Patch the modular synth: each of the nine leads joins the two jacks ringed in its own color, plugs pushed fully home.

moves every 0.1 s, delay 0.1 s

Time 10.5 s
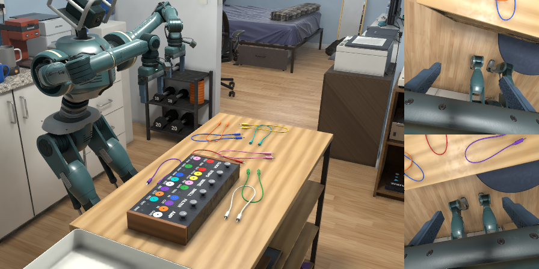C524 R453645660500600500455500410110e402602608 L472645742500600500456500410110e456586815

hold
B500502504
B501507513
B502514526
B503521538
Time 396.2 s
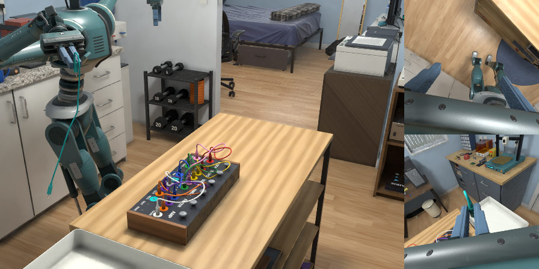C524 R417579538550538422416499446011e326595597 L450594775500600500497500400110e402549832

hold
hold
hold
hold
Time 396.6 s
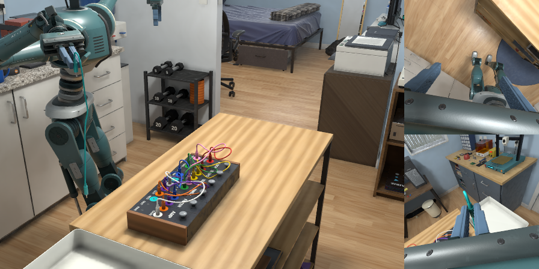C524 R417579538550538422416499446011e326595597 L450594775500600500497500400110e402549832

hold
hold
R516500502500499500500
R532500503500498500500
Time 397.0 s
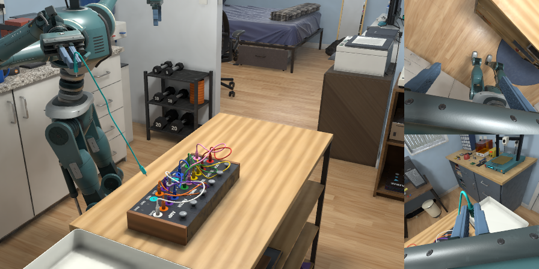C524 R418579538550538422416499446011e326595597 L450594775500600500497500400110e402549832

R545500505500497500500
R551500505500496500500
R555500506500495500500
R557500506501495500500
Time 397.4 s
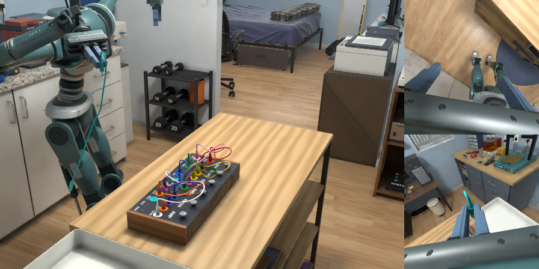C524 R438580540554538425419499442011e338591589 L450594775500600500497500400110e402549832

R556499506501496500500
R556499507500496500500
R556500507500495500500
R557500507500495500500
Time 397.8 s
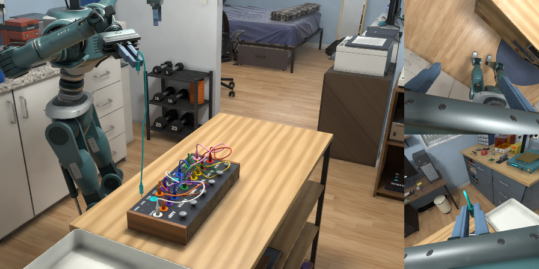C524 R462580543558539429423500437011e359589581 L450594775500600500497500400110e402549832

R556499506500496500500
R557499506500496500500
R557499506500495500500
R556500507500495500500e550500508 Le500500500
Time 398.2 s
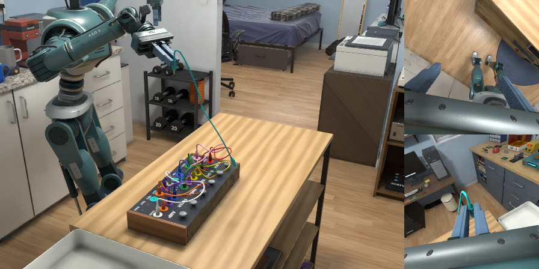C524 R486580546562540433427500432011e382591580 L450594775500600500497500400110e402549832

R556499507500495500500e550496512
R556498506500496500500
R557498506500496500500
R556499506500496499500
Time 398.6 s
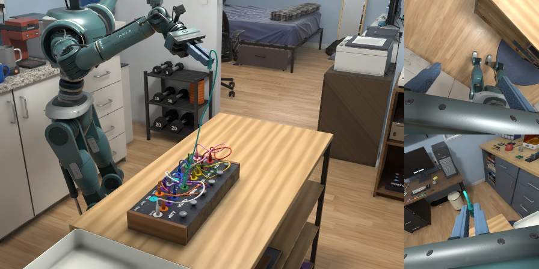C524 R510580549566542438432500427011e404590585 L450594775500600500497500400110e402549832

R554500506500495499500
R551502505500495500500
R542508504500496500500
R532517503500497500500
